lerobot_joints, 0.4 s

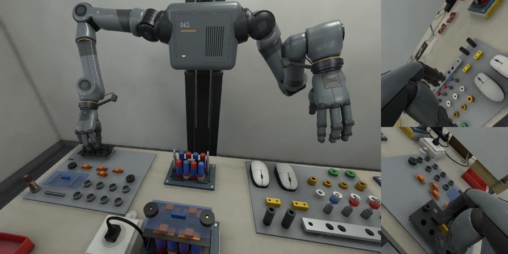R joints -41 100 -14 119 -9 -11 95, 393 -395 790, 1 0 -100, 99 16 1, 14, tips 17 32 123, 25 62 125, 6 63 124, -13 41 66. L joints -3 38 2 139 25 -103 10, 438 346 946, -13 27 -96, -98 11 16, 96, tips 17 13 122, 29 -106 123, 6 -107 125, -18 -107 121. Torso joints 637. Base. Camera 885 38 1190, -85 -10 -52, -11 99 -2
{"right_j1.pos": -40.6, "right_j2.pos": 99.9, "right_j3.pos": -14.0, "right_j4.pos": 118.8, "right_j5.pos": -9.2, "right_j6.pos": -11.3, "right_j7.pos": 94.5, "right_grip.pos": 14, "right_thumb_x.pos": 16.7, "right_thumb_y.pos": 31.9, "right_thumb_z.pos": 123.3, "right_index_x.pos": 24.8, "right_index_y.pos": 61.6, "right_index_z.pos": 124.6, "right_middle_x.pos": 5.6, "right_middle_y.pos": 62.6, "right_middle_z.pos": 124.1, "right_ring_x.pos": -13.2, "right_ring_y.pos": 40.7, "right_ring_z.pos": 66.5, "left_j1.pos": -2.5, "left_j2.pos": 37.7, "left_j3.pos": 2.0, "left_j4.pos": 138.7, "left_j5.pos": 25.4, "left_j6.pos": -102.9, "left_j7.pos": 10.2, "left_grip.pos": 100, "left_thumb_x.pos": 16.9, "left_thumb_y.pos": 12.7, "left_thumb_z.pos": 122.0, "left_index_x.pos": 29.1, "left_index_y.pos": -106.0, "left_index_z.pos": 123.5, "left_middle_x.pos": 5.6, "left_middle_y.pos": -106.9, "left_middle_z.pos": 124.6, "left_ring_x.pos": -18.0, "left_ring_y.pos": -107.0, "left_ring_z.pos": 121.0, "t1.pos": 636.7, "forward.pos": 0.0, "left.pos": 0.0, "turn_left.pos": 0.0}

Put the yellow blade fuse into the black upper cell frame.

{"right_j1.pos": -40.2, "right_j2.pos": 99.5, "right_j3.pos": -14.5, "right_j4.pos": 118.7, "right_j5.pos": -9.5, "right_j6.pos": -11.2, "right_j7.pos": 94.0, "right_grip.pos": 14, "right_thumb_x.pos": 16.8, "right_thumb_y.pos": 31.9, "right_thumb_z.pos": 123.3, "right_index_x.pos": 24.9, "right_index_y.pos": 63.5, "right_index_z.pos": 124.7, "right_middle_x.pos": 5.6, "right_middle_y.pos": 60.6, "right_middle_z.pos": 124.1, "right_ring_x.pos": -13.3, "right_ring_y.pos": 40.7, "right_ring_z.pos": 66.6, "left_j1.pos": -2.5, "left_j2.pos": 37.7, "left_j3.pos": 1.9, "left_j4.pos": 138.7, "left_j5.pos": 25.3, "left_j6.pos": -102.8, "left_j7.pos": 10.3, "left_grip.pos": 100, "left_thumb_x.pos": 16.9, "left_thumb_y.pos": 12.7, "left_thumb_z.pos": 122.0, "left_index_x.pos": 29.1, "left_index_y.pos": -106.0, "left_index_z.pos": 123.5, "left_middle_x.pos": 5.6, "left_middle_y.pos": -106.9, "left_middle_z.pos": 124.6, "left_ring_x.pos": -18.0, "left_ring_y.pos": -107.0, "left_ring_z.pos": 121.0, "t1.pos": 636.7, "forward.pos": 0.0, "left.pos": 0.0, "turn_left.pos": 0.0}
